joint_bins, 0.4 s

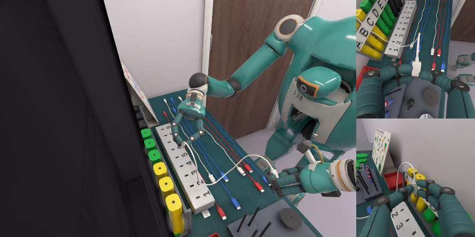R joints 42 19 -5 93 53 -58 55, 633 -72 229, 66 67 -33, 74 -64 19, 4, tips 0 -12 144, 12 10 146, -12 9 146. L joints 53 62 -39 110 92 -64 51, 468 134 183, 19 -60 -78, -98 -9 -16, 10, tips 0 15 129, 12 -13 130, -12 -12 130. Torso joints 484. Base. Camera 808 253 633, -34 -68 -65, -88 47 -4

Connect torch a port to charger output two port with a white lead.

147 90 128 74 126 188 117 0 128 128 128 128 128 128 128 128 128 98 144 153 119 160 143 89 0 128 128 128 128 128 128 128 128 128 128 128 128 128
